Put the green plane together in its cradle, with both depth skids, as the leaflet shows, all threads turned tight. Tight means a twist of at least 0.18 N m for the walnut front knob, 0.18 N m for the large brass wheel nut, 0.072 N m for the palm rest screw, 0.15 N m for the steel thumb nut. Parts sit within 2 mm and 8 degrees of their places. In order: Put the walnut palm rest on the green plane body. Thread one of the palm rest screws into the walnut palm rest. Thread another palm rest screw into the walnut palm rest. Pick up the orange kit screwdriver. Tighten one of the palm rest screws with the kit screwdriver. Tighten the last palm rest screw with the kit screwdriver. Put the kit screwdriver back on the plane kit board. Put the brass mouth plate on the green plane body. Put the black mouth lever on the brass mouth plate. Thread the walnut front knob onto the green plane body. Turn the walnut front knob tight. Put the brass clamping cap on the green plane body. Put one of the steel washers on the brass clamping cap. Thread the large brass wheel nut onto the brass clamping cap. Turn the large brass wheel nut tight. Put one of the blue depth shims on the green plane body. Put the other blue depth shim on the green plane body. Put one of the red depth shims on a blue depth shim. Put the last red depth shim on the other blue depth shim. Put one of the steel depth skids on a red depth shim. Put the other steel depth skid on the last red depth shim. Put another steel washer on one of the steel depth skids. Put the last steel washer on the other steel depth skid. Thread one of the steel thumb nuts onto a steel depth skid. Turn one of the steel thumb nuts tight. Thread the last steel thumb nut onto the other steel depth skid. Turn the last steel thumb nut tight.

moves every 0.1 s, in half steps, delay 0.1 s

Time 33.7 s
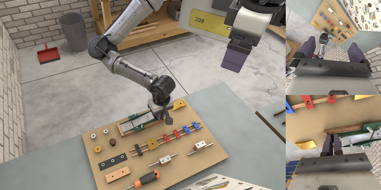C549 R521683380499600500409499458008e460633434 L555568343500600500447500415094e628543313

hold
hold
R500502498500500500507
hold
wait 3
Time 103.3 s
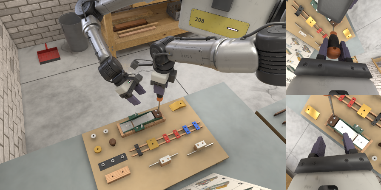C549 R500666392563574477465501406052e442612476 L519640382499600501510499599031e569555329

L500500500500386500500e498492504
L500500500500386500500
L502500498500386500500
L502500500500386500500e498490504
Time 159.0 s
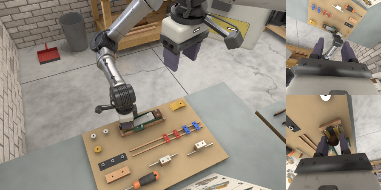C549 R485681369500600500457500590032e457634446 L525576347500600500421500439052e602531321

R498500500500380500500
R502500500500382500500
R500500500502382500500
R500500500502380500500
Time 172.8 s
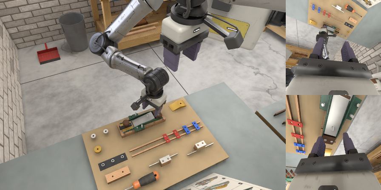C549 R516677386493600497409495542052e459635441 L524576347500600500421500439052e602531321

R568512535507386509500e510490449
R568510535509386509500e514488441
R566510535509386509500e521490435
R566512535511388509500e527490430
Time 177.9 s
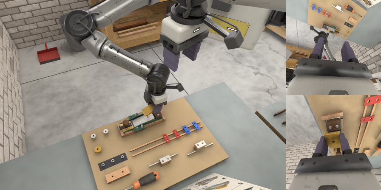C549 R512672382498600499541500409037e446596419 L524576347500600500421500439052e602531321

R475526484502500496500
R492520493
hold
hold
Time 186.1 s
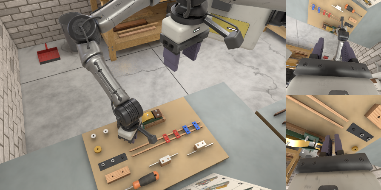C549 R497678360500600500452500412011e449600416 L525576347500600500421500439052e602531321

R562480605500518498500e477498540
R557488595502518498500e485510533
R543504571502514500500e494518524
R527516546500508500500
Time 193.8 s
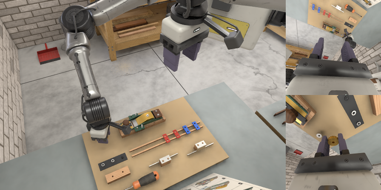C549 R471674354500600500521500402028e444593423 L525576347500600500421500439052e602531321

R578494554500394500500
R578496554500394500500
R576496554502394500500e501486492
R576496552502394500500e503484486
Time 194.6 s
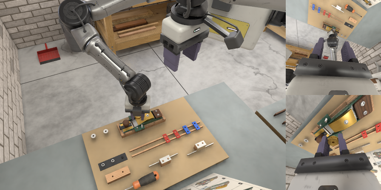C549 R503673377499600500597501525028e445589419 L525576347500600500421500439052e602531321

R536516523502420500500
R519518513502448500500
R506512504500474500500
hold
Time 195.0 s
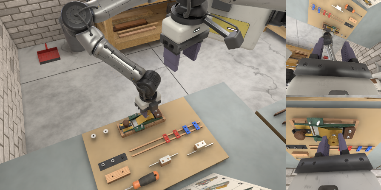C549 R508677380499600500578500562028e447589415 L525576347500600500421500439052e602531321

hold
R500500500
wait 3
R500502498
R500504498500500498500
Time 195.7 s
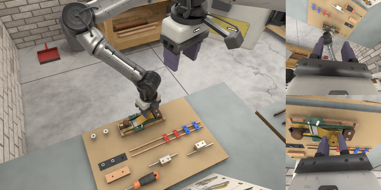C549 R508677380499600500578501563028e447589415 L525576347500600500421500439052e602531321

R500506498
R500508500
R502508500
R500508500
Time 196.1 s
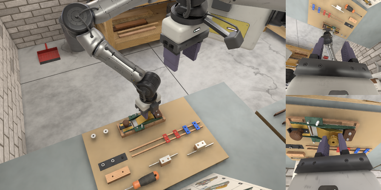C549 R508678380500600500577500563028e447590415 L525576347500600500421500439052e602531321

hold
hold
R500504500500550500490
R500504500500600500500
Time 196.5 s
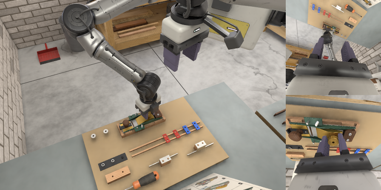C549 R508679380500600500591500542028e447592416 L524576347500600500421500439052e602531321

R500504500500620500500
R500504500500620500500
R500504500500620500500e498536526
R500504500500622500500
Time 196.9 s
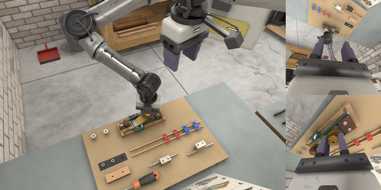C549 R508679380500600500594500466028e446600422 L524576347500600500421500439052e602531321

R500504500500622500500
R500504500500620500500
R500504500500620500500
R500504500498622500500
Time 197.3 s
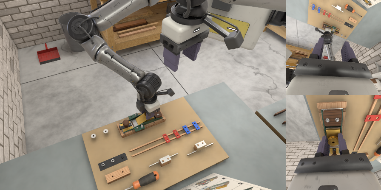C549 R508679380500600500533500406028e446608428 L524576347500600500421500439052e602531321

R500504500498622500500e506536523
R500504500500622500500
R500504500500620500500
R500504500500622500500
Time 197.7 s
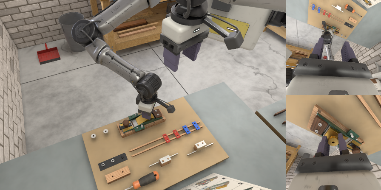C549 R508679380500600500446500416028e448616433 L525576347500600500421500439052e602531321

R500504500500620500500
R500504500498620500500e514534521
R500504500500620500500
R500504500500620500500
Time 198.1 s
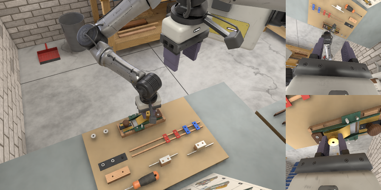C549 R508679380500600500401500489028e451623437 L524576347500600500421500439052e602531321

R500504500500622500500
R500504500500622500500
R500504500500622500500e525538520
R500504500500620500500
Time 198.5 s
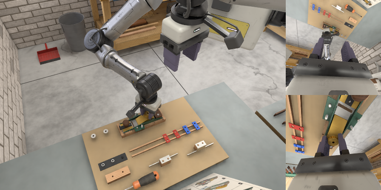C549 R508679380500600500430500571028e456632442 L525576347500600500421500439052e602531321

R500504500500620500500
R500504500500612500510
R500504500500572500507
hold
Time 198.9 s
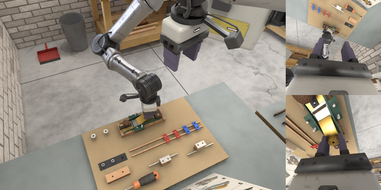C549 R508679380500600500496500600033e461639447 L525576347500600500421500439052e602531321

hold
hold
hold
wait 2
R500500500500452500500e483478489
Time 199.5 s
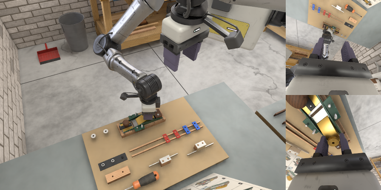C549 R508679380501600500494500600035e462640447 L525576347500600500421500439052e602531321

R500500500500402500500
R498498498500382500500
R500500500500380500500
R500500500500380500500e474458476
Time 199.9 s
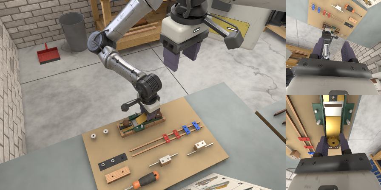C549 R508679380500600500419500559035e456632442 L525576347500600500421500439052e602531321

R500500500500382500500
R498498500500382500500
R500500500502380500500
R502500500500380500500e482462475
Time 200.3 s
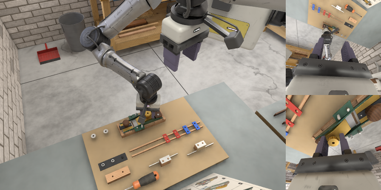C549 R508679380500600500401500485035e451624437 L525576347500600500421500439052e602531321

R502500500500380500500
R498498500500382500500
R500498500500382500500
R500500500500380500500
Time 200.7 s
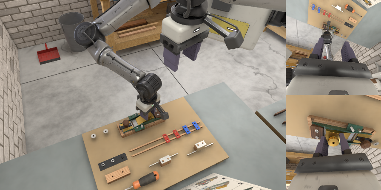C549 R508679380500600499460499408035e448616433 L525576347500600500421500439052e602531321

R500500500502380500500e492460471
R500500500502382500500
R500498498500382500500
R500500500500380500500
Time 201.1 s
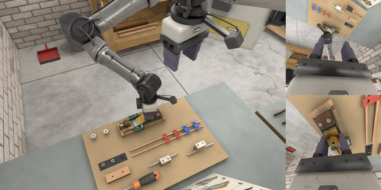C549 R508679380500600500546500411035e446608427 L525576347500600500421500439052e602531321

R500500500500380500500
R500500500500382500500e498460472
R500498500500382500500
R500498500500380500500
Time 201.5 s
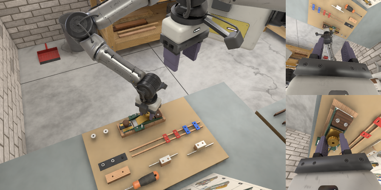C549 R508679380500600500598500481035e446599421 L525576347500600500421500439052e602531321

R500500500500380500500
R502500500500382500500
R500498500500390500481
R500498500502430500500
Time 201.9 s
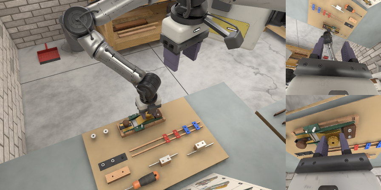C549 R508679380500600500580500559035e447591415 L525576347500600500421500439052e602531321

R500500500
R500502500500496500500
hold
hold
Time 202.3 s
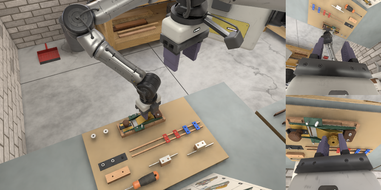C549 R508679380500600500577500563029e447590414 L525576347500600500421500439052e602531321

R500502500500510500500
R500502500500550500500
R500502500500594500500
R500502500500616500500
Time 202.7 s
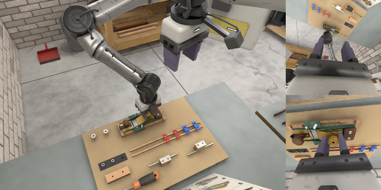C549 R508679380500600500595500532029e447594417 L525576347500600500421500439052e602531321

R500502500500620500500
R500502500500622500500
R502502500500622500500e498534526
R502502500500620500500
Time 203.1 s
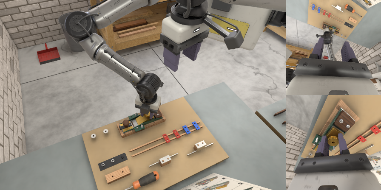C549 R508679380500600500577500437029e446602423 L524576347500600500421500439052e602531321

R502502500500620500500
R502502500500620500500
R502502500500620500500
R502502500500620500500
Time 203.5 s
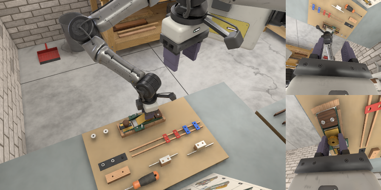C549 R508679380500600500510500401029e447610429 L524576347500600500421500439052e602531321

R502502500500620500500
R502502500500620500500e508534521
R502502500500620500500
R502502500500620500500
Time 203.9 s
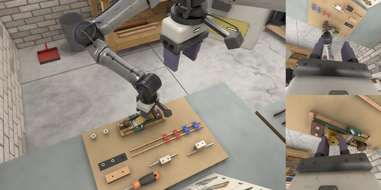C549 R508679380500600500429500430029e449618434 L524576347500600500421500439052e602531321

R502502498500620500500
R502502498500620500500
R502502498498620500500e517532519
R502502498500620500500
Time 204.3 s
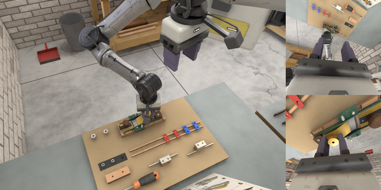C549 R508679380500600500403500523029e452626439 L524576347500600500421500439052e602531321

R502502498500620500500
R500502498500620500500
R500502500500620500500
R500502500500620502500e529538520
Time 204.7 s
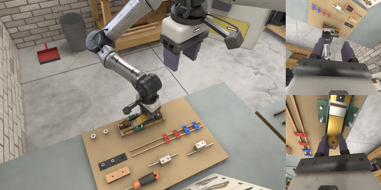C549 R508679380500600500448500585029e457634444 L525576347500600500421500439052e602531321

R500502500500610502510
R500502500500570500506
hold
R500502500500504500500
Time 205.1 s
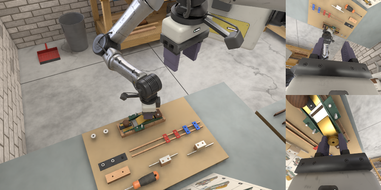C549 R508679380500600500499500600035e461639447 L525576347500600500421500439052e602531321

hold
hold
hold
hold
R500498500500450500500
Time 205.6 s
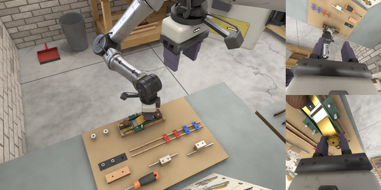C549 R508680380500600500494500600035e461639447 L525576347500600500421500439052e602531321

R500498500500400500500
R498500500500382500500e468458476
R500500500500382500500
R500500500500380500500
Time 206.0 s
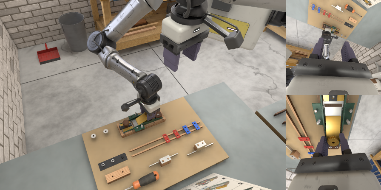C549 R508679380500600500419500559035e455631442 L524576347500600500421500439052e602531321

R500500500500380500500
R500500500500382500500e480460474
R500500500502382500500
R500498500502382500500
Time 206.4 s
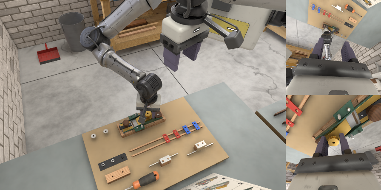C549 R508679380500600500401500485035e451623437 L524576347500600500421500439052e602531321

R500498500500382500500
R500500500500380500500
R500500500500380500500e488460475
R500500498500382500500
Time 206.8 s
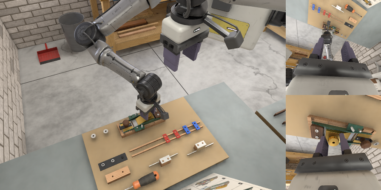C549 R508679380500600500450500413035e448615432 L525576347500600500421500439052e602531321

R500500498500382500500
R502500500502382500500
R500498500502380500500
R498498500500380500500
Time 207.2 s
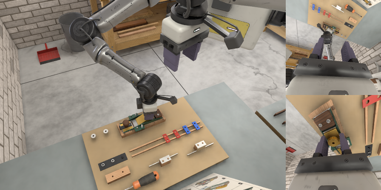C549 R508679380500600500547500412035e447608427 L525576347500600500421500439052e602531321

R500500500500382500500e496460474
R502500500500382500500
R500500498500380500500
R498500500500380500500
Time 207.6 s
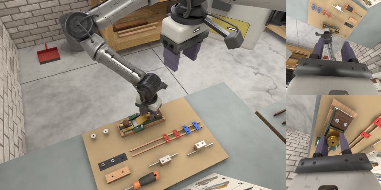C549 R508679380500600500598500481035e446599421 L525576347500600500421500439052e602531321

R500500502500382500500
R502500500500382500500
R500500500502390500481
R498498500502430500500
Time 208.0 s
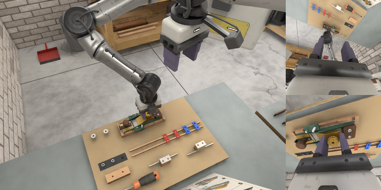C549 R508679380500600500584500554035e447592415 L525576347500600500421500439052e602531321

R500498500500474500500
hold
hold
hold
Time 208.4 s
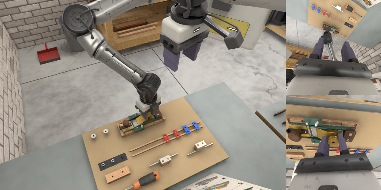C549 R508679380500600500577500563028e448590414 L524576347500600500421500439052e602531321

R500502500500510500500
R500502500500550500500
R500502500500594500500
R500502500500616500500e494534526
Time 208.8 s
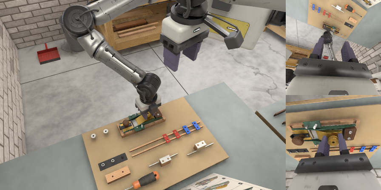C549 R508679380500600500598500521028e447594417 L525576347500600500421500439052e602531321

R500502500500620500500
R500502500500622500500
R502502500500622500500
R502502500500620500500
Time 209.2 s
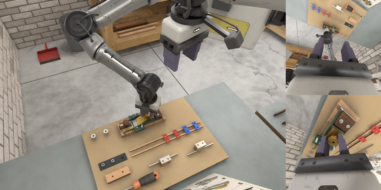C549 R508679380500600500577500437028e446602423 L524576347500600500421500439052e602531321

R502502500498620500500
R502502500498620500500
R502502500500620500500e504534522
R502502500500620500500
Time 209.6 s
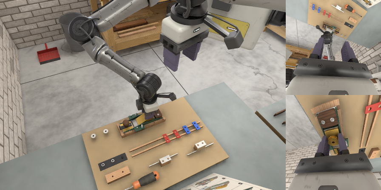C549 R508679380500600500510500401028e447610429 L524576347500600500421500439052e602531321

R502502500498620500500
R502502500498622500500
R502502498498622500500
R502502498498620500500e510534521
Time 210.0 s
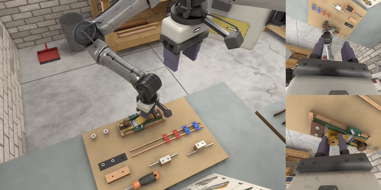C549 R508679380500600500421500438028e449618434 L524576347500600500421500439052e602531321

R502502498498620500500
R502502498498620500500
R502502498498620500500
R502502498498620500500e518534521
